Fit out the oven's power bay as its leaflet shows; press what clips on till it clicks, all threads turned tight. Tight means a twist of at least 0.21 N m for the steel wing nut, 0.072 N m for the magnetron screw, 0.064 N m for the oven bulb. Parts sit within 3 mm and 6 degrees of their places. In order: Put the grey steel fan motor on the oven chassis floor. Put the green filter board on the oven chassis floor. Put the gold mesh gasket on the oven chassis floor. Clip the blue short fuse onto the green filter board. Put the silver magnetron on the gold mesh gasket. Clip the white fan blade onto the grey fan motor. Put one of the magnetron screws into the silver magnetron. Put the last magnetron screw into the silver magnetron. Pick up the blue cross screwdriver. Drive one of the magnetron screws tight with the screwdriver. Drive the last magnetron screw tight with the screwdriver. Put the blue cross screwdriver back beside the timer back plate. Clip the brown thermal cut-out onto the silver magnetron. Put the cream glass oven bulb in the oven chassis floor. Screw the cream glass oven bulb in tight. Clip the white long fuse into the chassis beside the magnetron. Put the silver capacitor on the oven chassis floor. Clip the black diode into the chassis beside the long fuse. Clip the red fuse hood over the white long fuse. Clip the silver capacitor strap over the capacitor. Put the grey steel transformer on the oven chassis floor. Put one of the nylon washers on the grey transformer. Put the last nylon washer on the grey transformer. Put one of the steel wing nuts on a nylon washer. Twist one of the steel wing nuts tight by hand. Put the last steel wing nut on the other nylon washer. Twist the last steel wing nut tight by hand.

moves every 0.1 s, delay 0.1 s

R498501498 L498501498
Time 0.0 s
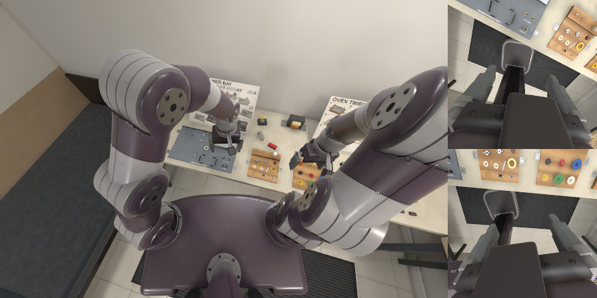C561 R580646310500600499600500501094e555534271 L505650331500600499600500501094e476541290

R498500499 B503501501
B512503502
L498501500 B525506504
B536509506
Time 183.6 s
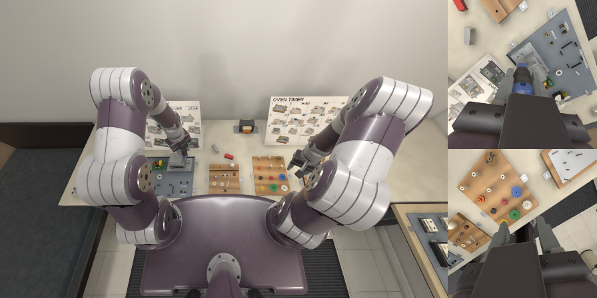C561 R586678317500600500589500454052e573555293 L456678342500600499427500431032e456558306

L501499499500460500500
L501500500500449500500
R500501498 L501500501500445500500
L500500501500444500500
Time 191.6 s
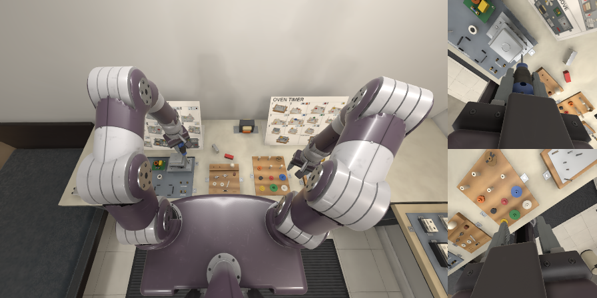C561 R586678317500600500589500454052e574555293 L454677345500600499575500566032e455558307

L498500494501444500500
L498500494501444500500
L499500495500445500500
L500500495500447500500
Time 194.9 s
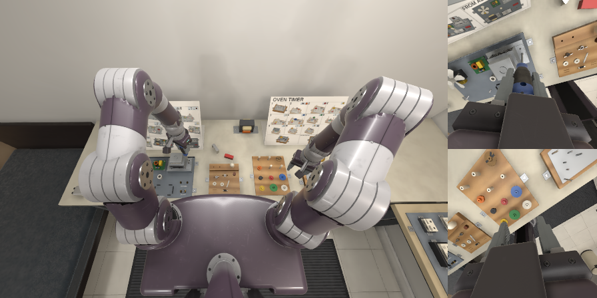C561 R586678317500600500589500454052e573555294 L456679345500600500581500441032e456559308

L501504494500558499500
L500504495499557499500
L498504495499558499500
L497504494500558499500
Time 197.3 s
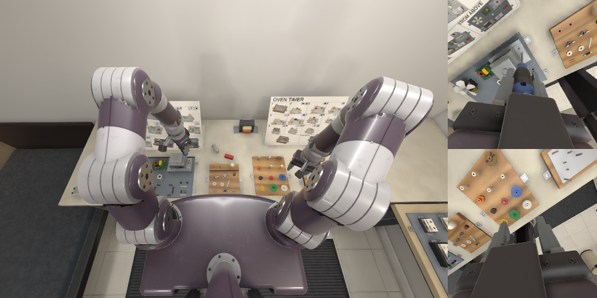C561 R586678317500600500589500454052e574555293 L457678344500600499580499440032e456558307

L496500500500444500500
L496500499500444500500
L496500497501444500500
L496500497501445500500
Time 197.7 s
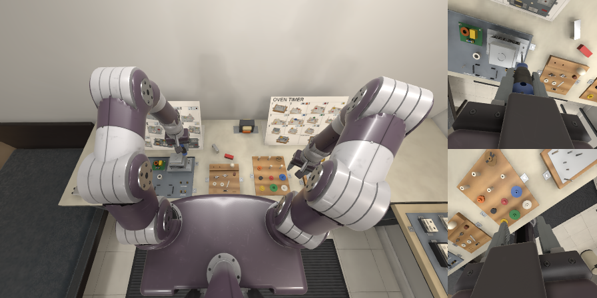C561 R586678317500600500589500454052e574555293 L455677345500600499598500520032e456558307

L496500497500445500500
L497499496500444500500
L497499496500444500500
L498500495500445500500
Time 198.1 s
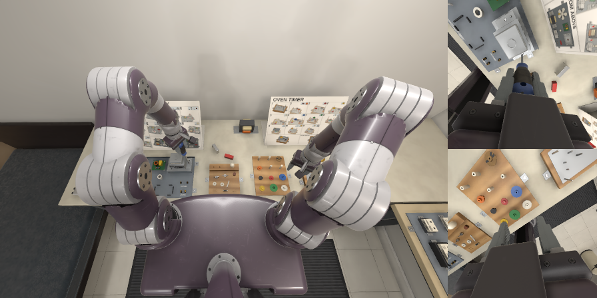C561 R586678317500600500589500454052e574555293 L454677344500600500551500586032e455558306

L499500495500445500500
L500500495500444500500
L500500495500446500500
L500500496500455500500
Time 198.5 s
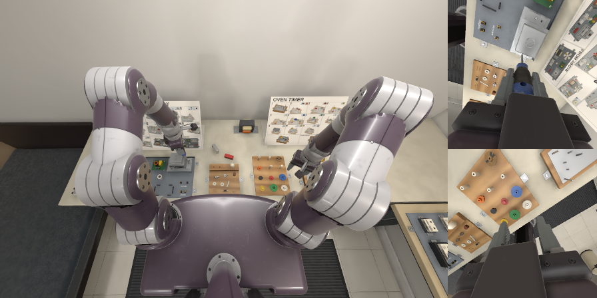C561 R586678317500600500589500454052e574555293 L453677343500600499470501595032e454557306

L500500496500466500500
L500500497500482500500
L500500498500494500500
hold
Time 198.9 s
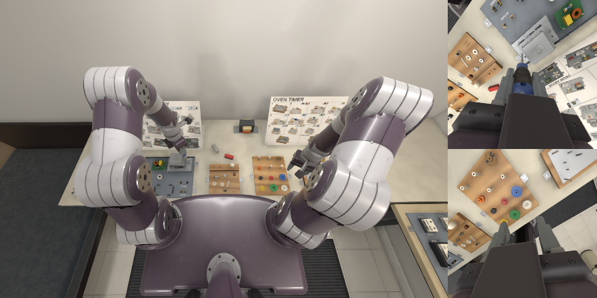C561 R586678317500600500589500454052e574555293 L454677342500600499434501575032e455557305

hold
L500503498500501500500
L500505496501502500500
L499507496
L499507499500502500500
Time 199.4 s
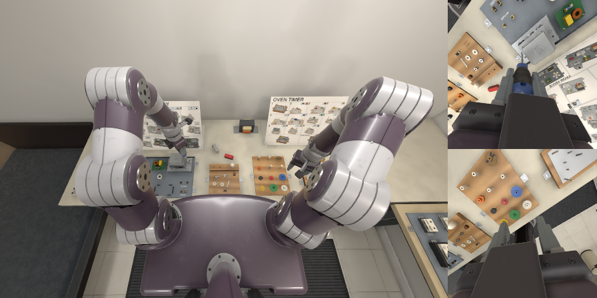C561 R586678317500600500589500454052e574555293 L454678342500600499435501576032e455557306

L499505499500513500500
L499503500500526500500
L499503501500540500500
L499503502500551500500
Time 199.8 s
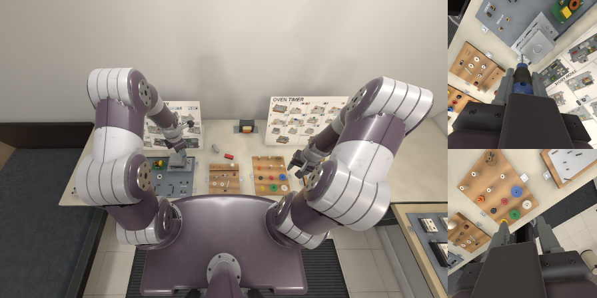C561 R586678317500600500589500454052e574555294 L453679343500600499451501587032e454559307

L500503502500555500500
L501503502500555500500
L501503501501556499500
L501503500501556499500
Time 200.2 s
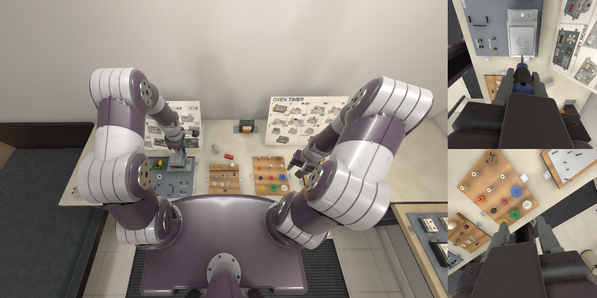C561 R586678317500600500589500454052e574555293 L454679344499600499527501596032e455559308

L502504501500556499500
L504504500500556500500
L505504499500556500500
L503504498500556499500
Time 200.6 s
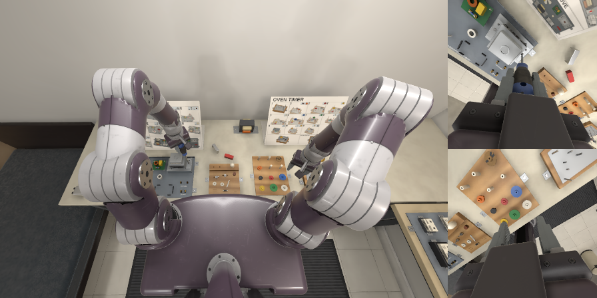C561 R586678317500600500589500454052e574555293 L455679345499600499589501545032e455559308

L503504497500556499500
L503504496500556499500
L502504495500556499500
L502504496499556499500
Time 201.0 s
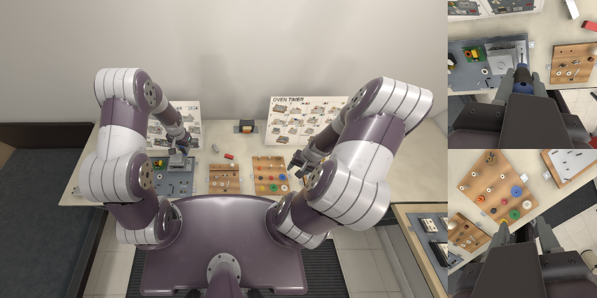C561 R586678317500600500589500454052e573555294 L456679345500600500589500454032e456559308

L502504495499556500500
L502504493500556500500
L501504493500556500500
L500504494499556500500
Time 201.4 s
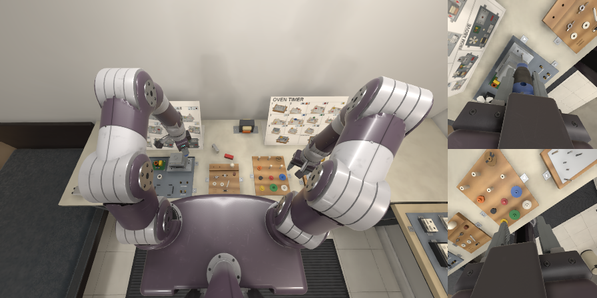C561 R586678317500600500589500454052e573555293 L457679344500600500525500403032e457559307

L497504495499556499500
L497504495499554499500
L497504495500545500500
L498504495501534501500
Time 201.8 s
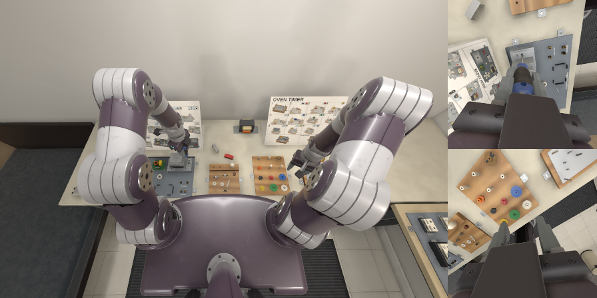C561 R586678317500600500589500454052e574555294 L457679342501600499448500415032e456559307

L499504497500519501500
L498504498500507500500
hold
L499504498500500500500
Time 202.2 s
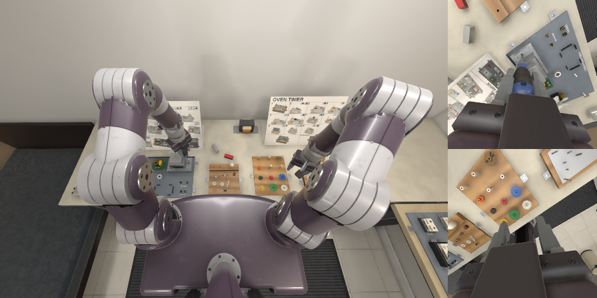C561 R586678317500600500589500454052e573555294 L456679342500600500429500430032e456559307

hold
hold
L499500498
L499497498500498500500
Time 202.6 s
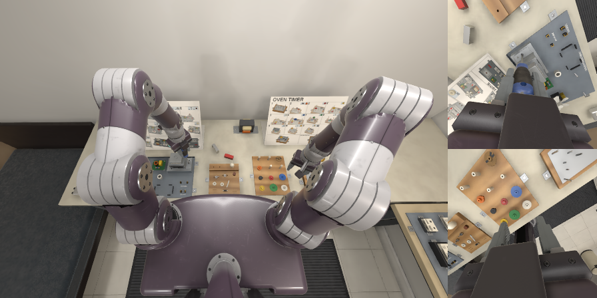C561 R586678317500600500589500454052e573555294 L457679342500600499429499430032e456559307

L499496499500487500500
L500497499500474500500
L501499500500460500500
L501500502500450500500
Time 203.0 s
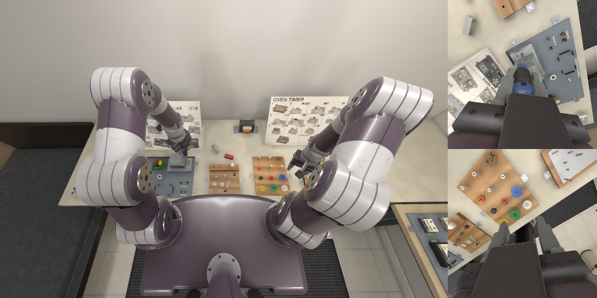C561 R586678317500600500589500454052e574555293 L457678342500600499451499413032e457558306

L501500502500446500500
L500500502500445500500
L499500502500445500500
L498500502500444500500
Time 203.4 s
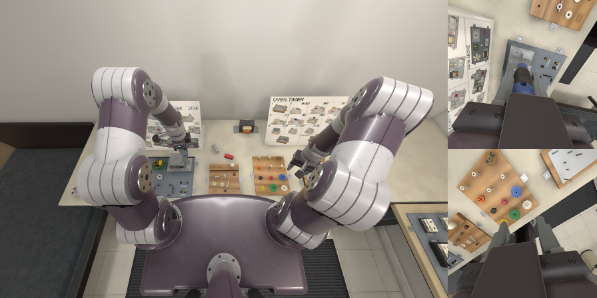C561 R586678317500600500589500454052e574555293 L457678343500600499520499402032e457558306

L497500501500445500500
L497500499501445500500
L497499499501444500500
L497499500500445500500
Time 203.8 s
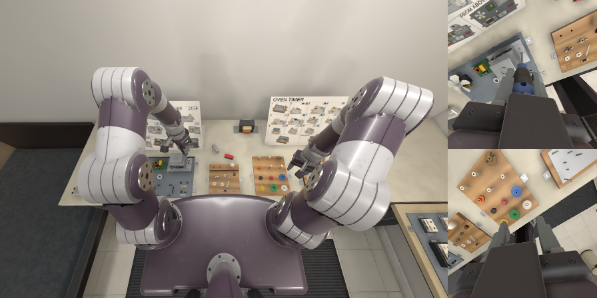C561 R586678317500600500589500454052e574555293 L456678345500600500591500459032e456558307

L496500499500445500500
L496500499500445500500
L496500498500445500500
L496500497500444500500
